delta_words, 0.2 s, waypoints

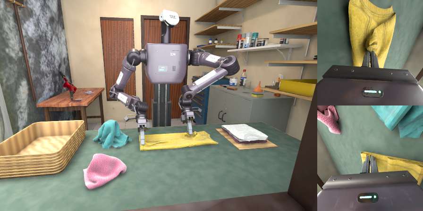R -84 430 789, 8 79 -61, -11 61 78, 3. L 195 422 904, 8 80 -60, 11 -60 -79, 3. Base. Camera 453, 0 27 96, 100 0 0

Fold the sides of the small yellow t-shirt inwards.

R up 2 near 1 tipaway 0 close 2 L up 6 near 1 tipaway 1 close 2 B500500500
